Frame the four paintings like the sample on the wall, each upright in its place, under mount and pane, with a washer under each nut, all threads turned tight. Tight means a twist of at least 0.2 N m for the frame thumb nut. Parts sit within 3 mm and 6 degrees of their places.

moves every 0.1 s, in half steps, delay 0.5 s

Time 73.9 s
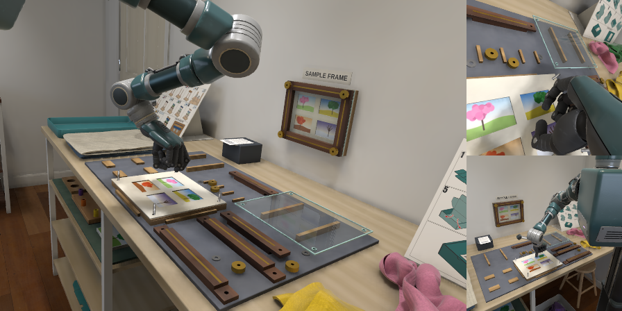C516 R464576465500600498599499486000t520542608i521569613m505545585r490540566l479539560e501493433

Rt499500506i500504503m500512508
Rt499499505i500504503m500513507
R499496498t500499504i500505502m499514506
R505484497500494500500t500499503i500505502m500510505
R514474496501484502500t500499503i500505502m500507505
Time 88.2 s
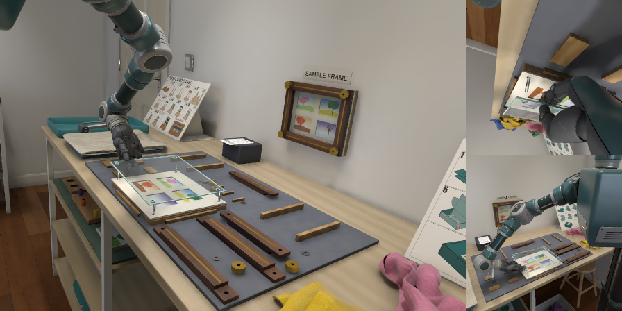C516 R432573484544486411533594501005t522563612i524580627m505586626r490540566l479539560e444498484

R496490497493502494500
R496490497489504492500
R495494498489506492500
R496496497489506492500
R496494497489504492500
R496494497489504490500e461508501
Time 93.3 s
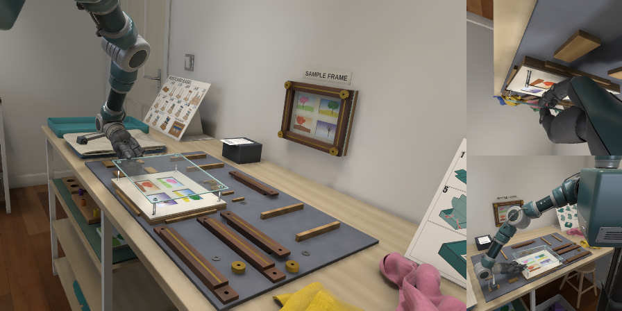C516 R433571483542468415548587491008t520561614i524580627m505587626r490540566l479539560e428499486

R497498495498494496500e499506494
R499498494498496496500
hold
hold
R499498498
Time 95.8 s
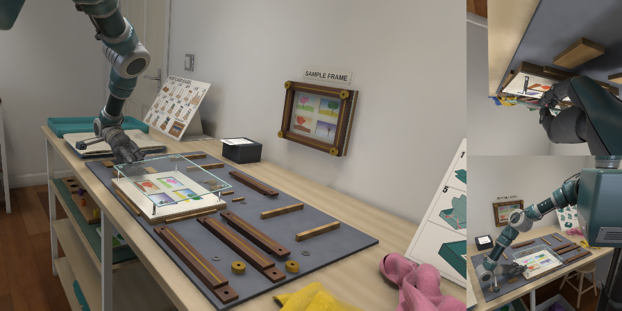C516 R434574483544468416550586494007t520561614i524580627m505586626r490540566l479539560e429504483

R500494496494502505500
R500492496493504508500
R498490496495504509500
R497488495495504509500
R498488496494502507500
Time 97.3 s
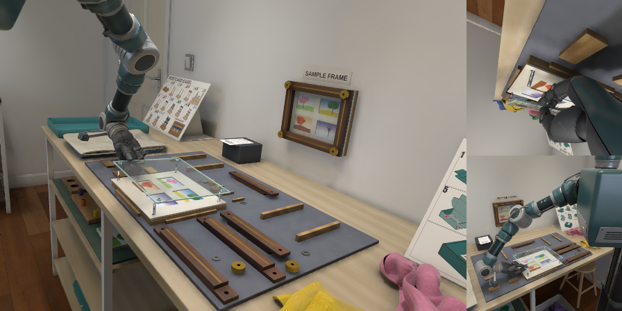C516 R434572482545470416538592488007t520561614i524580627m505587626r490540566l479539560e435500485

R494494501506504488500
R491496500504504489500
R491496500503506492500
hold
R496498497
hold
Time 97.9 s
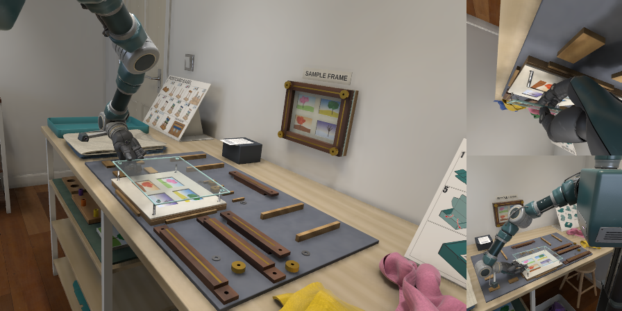C516 R434572482543471415541590490007t520561614i524580627m505587626r490540566l479539560e435500485

hold
R499498498498498496500
R499498498496496497500
hold
R498498496497496499500
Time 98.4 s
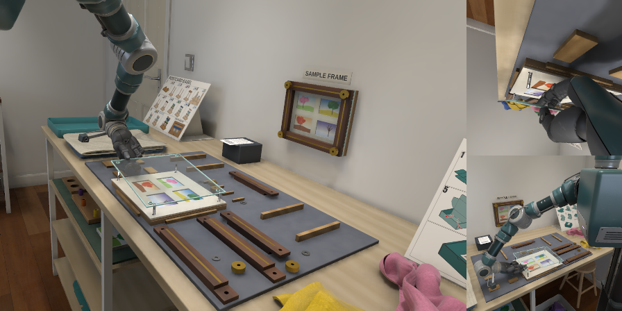C516 R432571483539471413545589491007t520561614i524580627m505587626r490540566l479539560e434501485

hold
hold
hold
hold
R498500496
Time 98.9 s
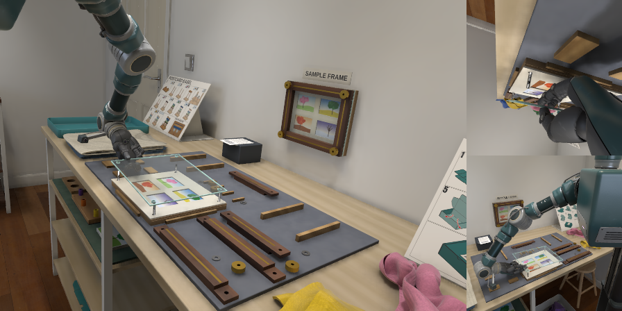C516 R432572483541470414546589491007t520561614i524580627m505587626r490540566l479539560e433501484

R500502496500498500500
R500502496
R500502496503500501500
R498504496
hold
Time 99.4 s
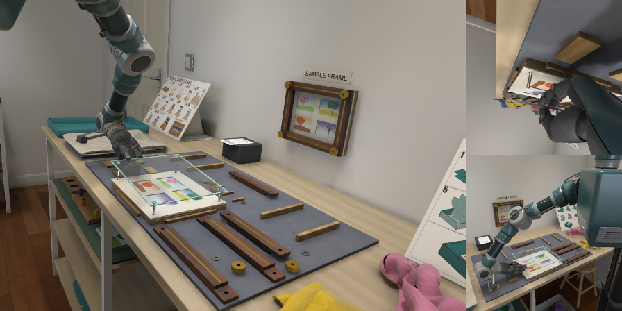C516 R432572483542470414545589491008t520561614i524580627m505587626r490540566l479539560e432501484

R498500496
hold
hold
R499498498
hold
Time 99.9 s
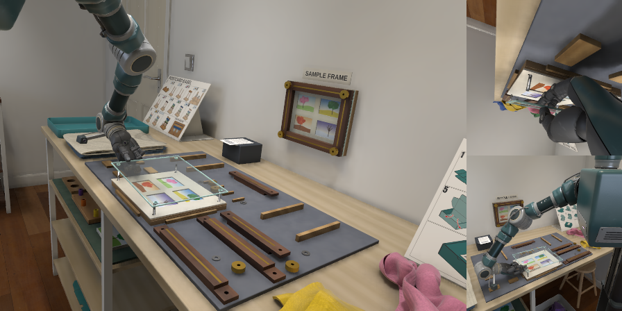C516 R433573483543472414544589492007t520561614i524580627m505587626r490540566l479539560e433501484

R499498498500502500500
hold
hold
hold
R497498499499502498500
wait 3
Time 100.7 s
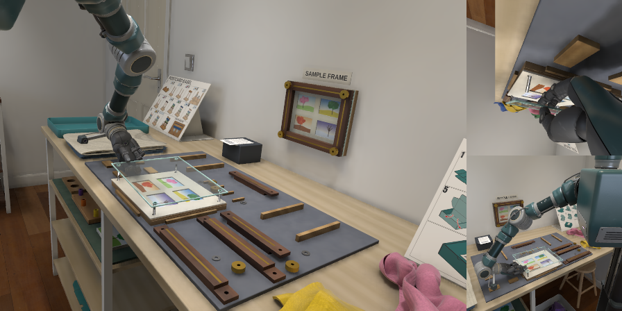C516 R433573483542472414543590492007t520561614i524580627m505587626r490540566l479539560e433502484

R499496498503500501500
R501496497507500506500
R500494496511500510500
R500494496513498514500e535464512
R500494496514498515500
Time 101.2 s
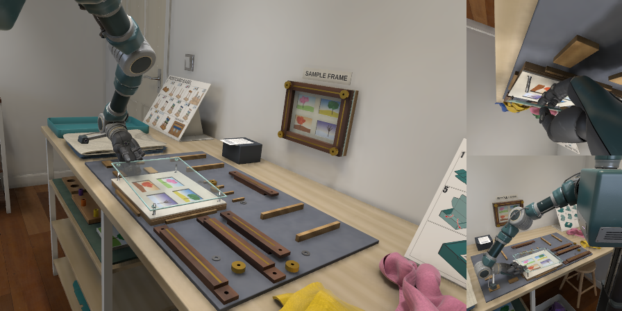C516 R433573483541472413543590491007t520561614i524580627m505587626r490540566l479539560e433502484

R498494496513500514500
R498496496513500514500
R499496498514500515500
R499496498514498515500
R499494498516498515500
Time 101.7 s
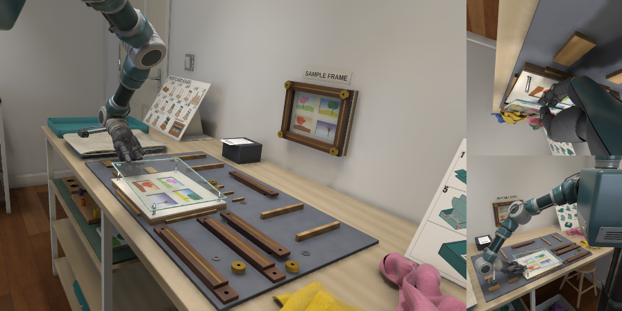C516 R433573482544483412535594499006t521562613i524580627m505587626r490540566l479539560e439497486

R499496498516500515500
R499496498513500514500
R497498499510500511500
hold
Rt501507495
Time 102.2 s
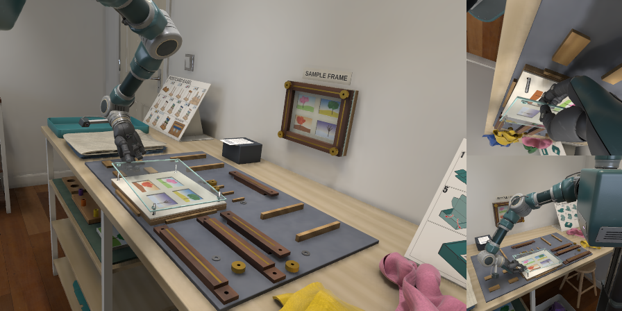C516 R434573482546500411522597511003t521564612i524579627m505585626r490540566l479539560e449489487

hold
R496498502t501506495
R497498499504500503500
R497500499508500507500
R497500499512500512500
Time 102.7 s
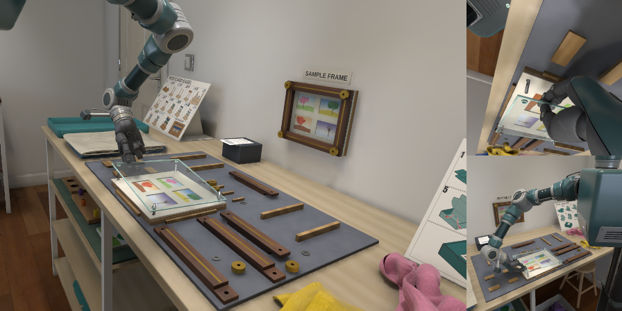C516 R435573481546511412513597519001t521565612i524578627m505584626r490540566l479539560e456485486

R496502497513500514500
R499502498514500515500
R499504498512502516500e529482491
R499504498511502515500
R499504498511500515500
R499504498511500515500
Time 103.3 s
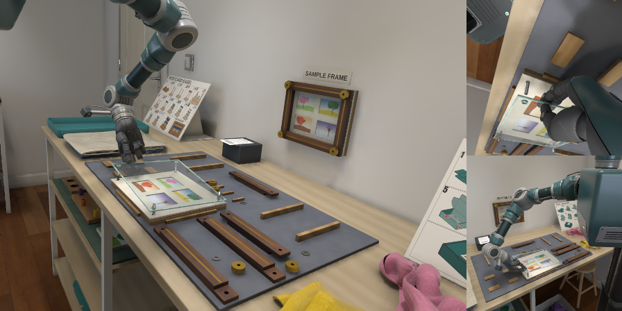C516 R435574481545519413508597524000t521565612i523577627m504582626r490540566l479539560e460483485

R499504498511502515500
R500506500513502514500t502505496m500499500
R502506499514502515500m500496500
R501504497512502516500m500493499
R501504497512502516500
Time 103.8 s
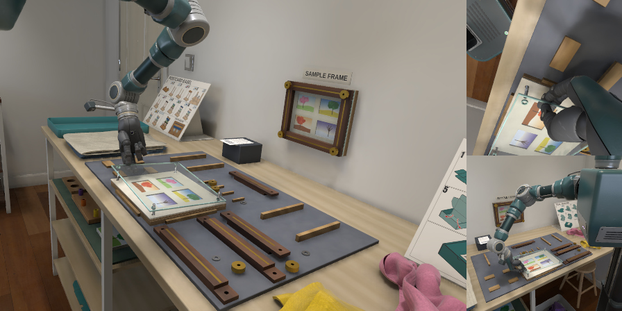C516 R435576480541533415495594534000t521565611i523575627m504580625r490540566l479539560e467480482

R501504497513502514500
R501504497513502514500
R501502497511502510500t501506496
Rm500498499
Rt500506495
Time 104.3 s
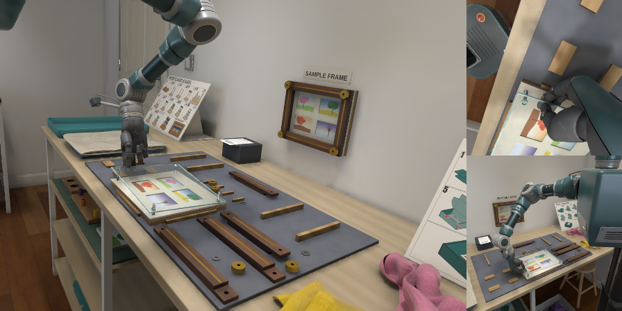C516 R436578480535546418484589544000t522565611i523575627m504577625r490540566l479539560e475478477

hold
hold
Rt492480511i500502500m500507500
Rt488465515i500504500m500510500
Rt488457514
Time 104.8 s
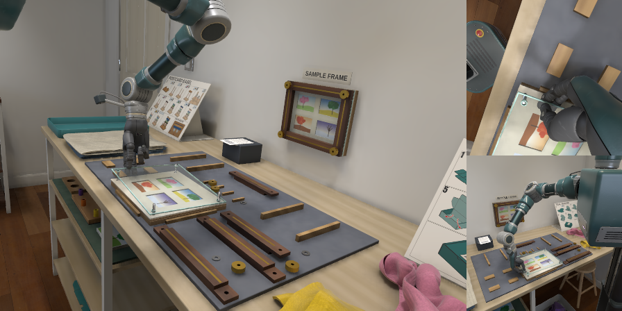C516 R436579479529556422477583551000t521565611i523575627m504575625r490540566l479539560e481477473

R498500496501500502500t499486505i501503500m500501500
Rt505509498i501499500m500496500
Rt507519496i501495500m500495500
Rt504514496i499491500
Ri498489500
R499498498i498490500
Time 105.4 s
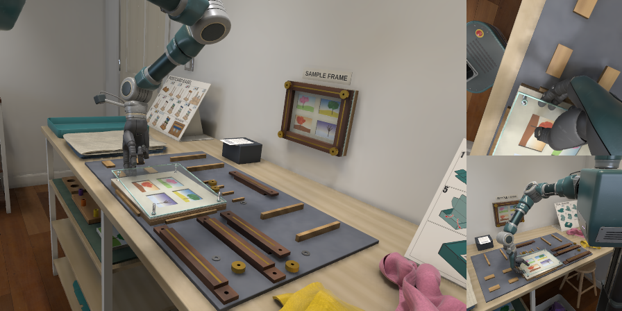C516 R436579480529556422477583551038t510529626i523580627m504584625r490540566l479539560e481477473

Ri498493499
Ri499498499
Ri499505499
R499500498500498500500i501510499
R496502500502488499500i502511500
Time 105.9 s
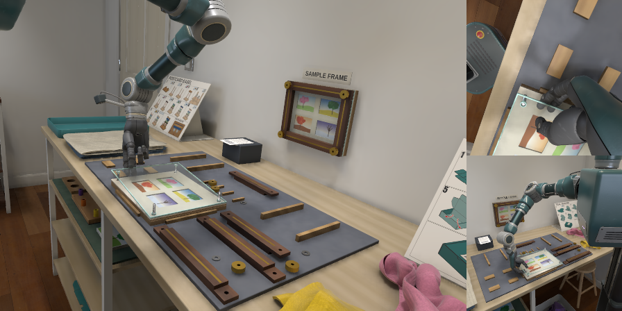C516 R436579480529556422477583551014t517547622i523573627m504579625r490540566l479539560e481477473

R493504503504478498500i500505500
R491504504506470499500i499500500
R491506504506468499500i498498499m500500501
R491506504507472501500
R491504504507482501500
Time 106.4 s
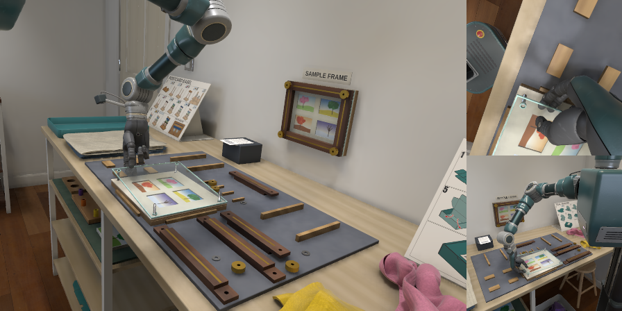C516 R436579480530556423476583551015t517548622i522577626m504579625r490540566l479539560e481477472

R492502506508492503500t500501499
R492502506509498505500t500502499
R494502505510500506500
R495504503511500508500
R496504502511500510500t500499500
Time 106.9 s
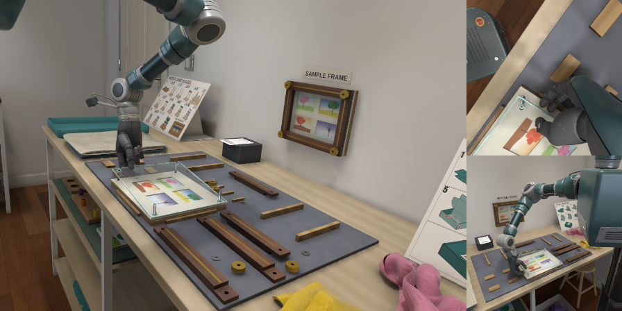C516 R435581482547560435464580548018t517545622i521579626m504579625r490540566l479539560e478478475

R497506499514500511500
R498504501520500515500e528494476
R497496499525500519500
R497472499526500521500
R499452498524500517500
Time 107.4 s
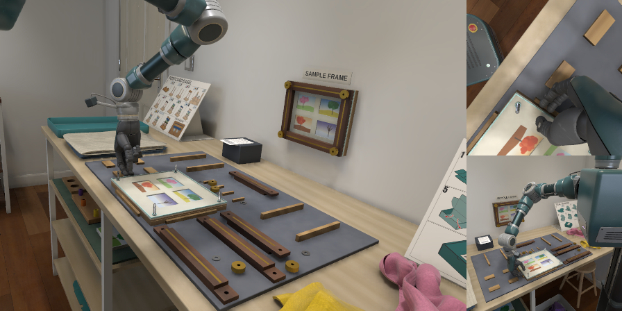C516 R434582484545567441459574553016t517548621i521579625m504579626r490540566l479539560e479478474

R497446499520500515500
R497456499514500511500
R497474499507500506500
hold
hold
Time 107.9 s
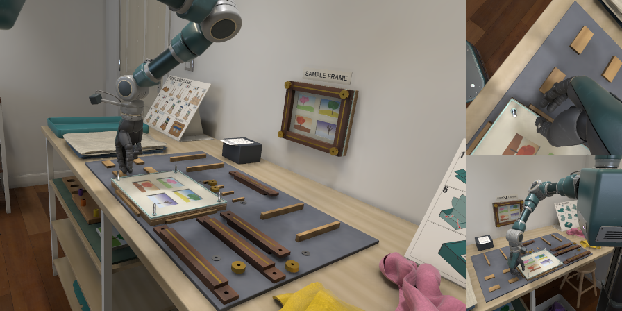C516 R433580485534583456449556565017t517547621i521579625m504579626r490540566l479539560e487476467

hold
R498498496
hold
hold
hold
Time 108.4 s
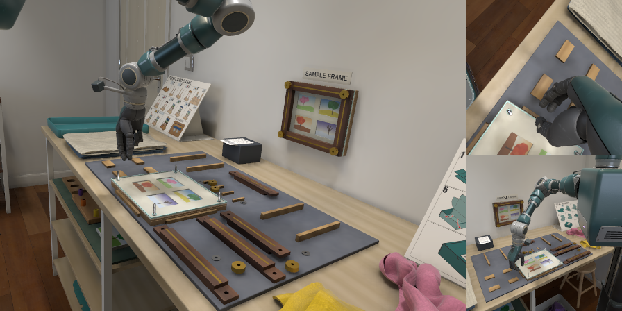C516 R433573485528589463446546570017t517547621i521579625m504579626r490540566l479539560e495472459

Re504500498
hold
R499498498e506506495
Re509510491
R498498496e510514489
Re508514489
Re508516489
Re510518489
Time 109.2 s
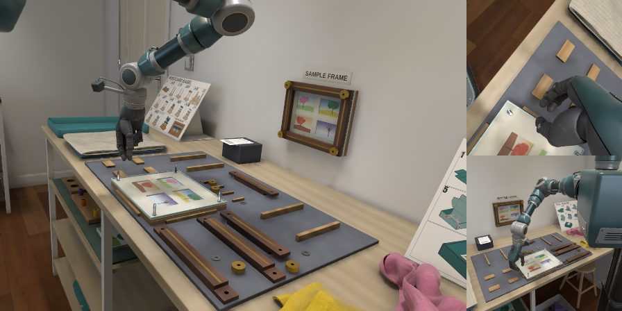C516 R433573485528588463446547570017t517547621i521579625m504579626r490540566l479539560e495472459

Re510520489
Re511524486
Re512526483
Re511520486
Re508518489
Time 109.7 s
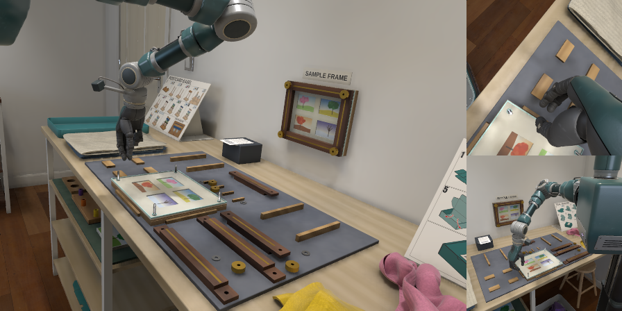C516 R433573485528588463446547570017t517547621i521579625m504579626r490540566l479539560e496475457

Re509524487
R499498498e509524487
Re508526485
Re509526487
Re507524486
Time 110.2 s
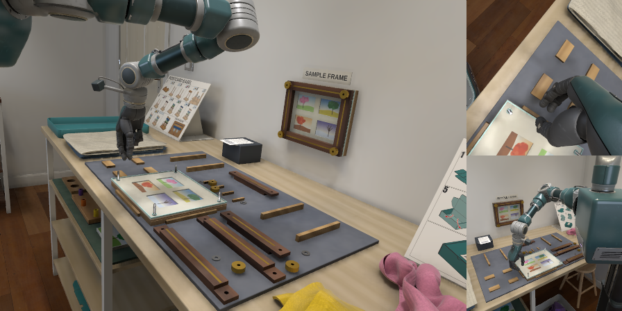C516 R433572485528589463446546570017t517547621i521579625m504579626r490540566l479539560e499481454

Re506522488
Re506526488
Re507530486
R498498496e507532486
Re507534486
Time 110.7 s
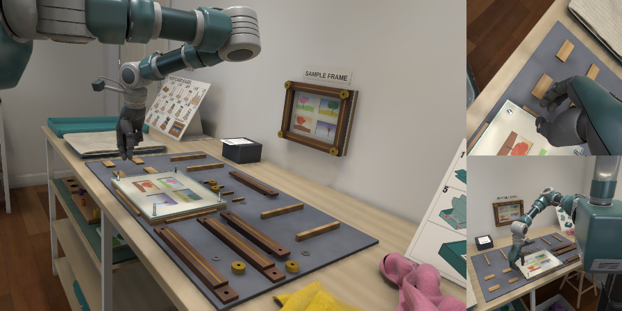C516 R433573485528589463446546570017t517547621i521579625m504579626r490540566l479539560e500487451

Re505532487
Re504532489
Re503526492
Re505522491
hold
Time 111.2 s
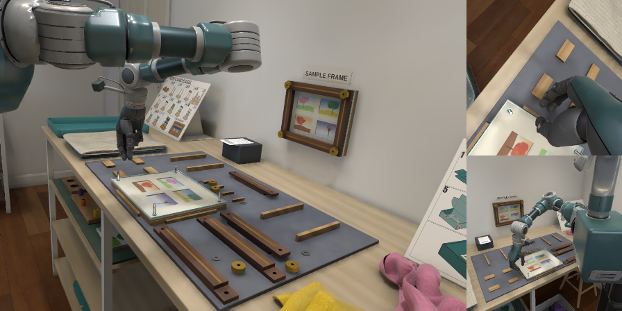C516 R433573485528589463446546570017t517547621i521579625m504579626r490540566l479539560e502494449

R498502496e502518495
Re502516495
hold
R497500499
hold
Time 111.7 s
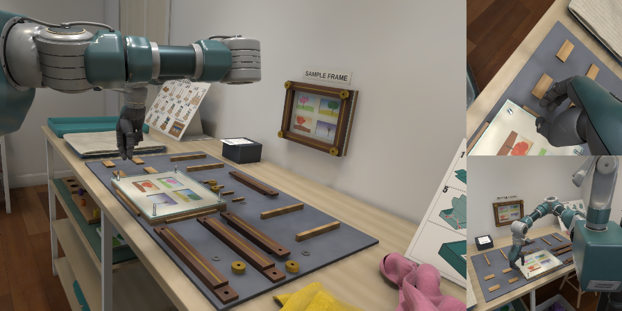C516 R433572485528589463446546570017t517547621i521579625m504579626r490540566l479539560e502501447

hold
hold
hold
Rt499496502i500503501m500501500
Rt499481505i501511501m500506500
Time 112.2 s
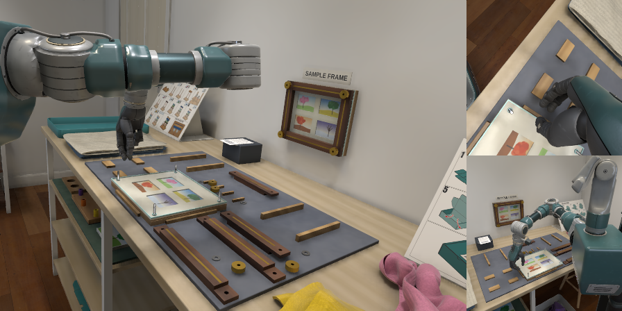C516 R433573485528589463446546570017t517547621i521579625m504579626r490540566l479539560e503504446

Rt498460505i502519500m501516501
Rt499450500i502520498m502522500
Rt500460496i501512498m502520499
Rt500478496i501508499
Rt500491498
hold
